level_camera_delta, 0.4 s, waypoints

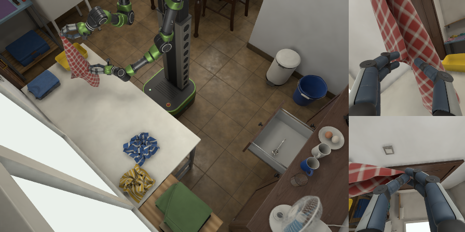R -666 1011 996, -96 -3 -29, 3 -100 1, 0, tips 0 -2 145, 12 4 147, -12 3 146. L -612 1320 985, -98 -20 -2, -11 48 87, 30, tips 0 24 145, 12 -23 146, -12 -23 146. Base. Camera 1827, -3 91 42, 100 3 0

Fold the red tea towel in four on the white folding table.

R500500500t500526483i500478487m500479489 L492495500501500499499t500501501i500500500m500501500 B500500500
